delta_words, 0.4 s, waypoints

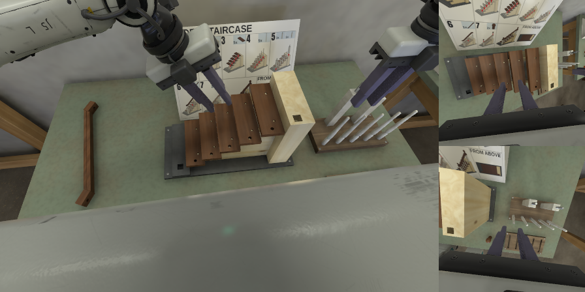R 351 363 319, 0 100 -1, 99 0 12, 32. L -2 362 310, 45 89 6, 89 -45 11, 35. Base. Head -8 62. Camera 1336, 0 88 47, 100 0 0

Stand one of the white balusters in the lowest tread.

R right 6 down 48 away 5 tipaway 1 L left 149 up 36 near 38 tipnear 2 tipleft 10 B500500500 E500500
